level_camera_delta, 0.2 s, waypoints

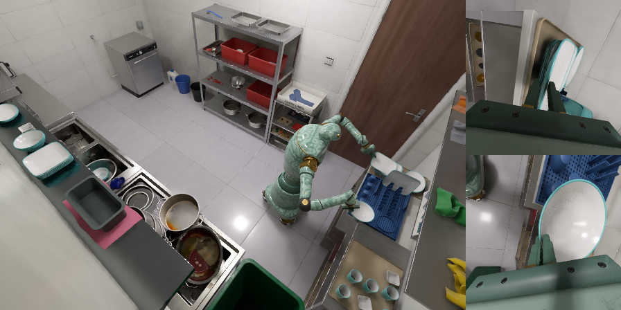R 867 1512 753, 40 92 -1, 91 -40 -13, 2. L 1329 1620 1352, 63 61 -48, 49 -79 -37, 18. Base. Camera 2499, 1 76 65, 100 -1 0

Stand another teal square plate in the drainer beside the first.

R500499500500500500498 L500501500 B500500500
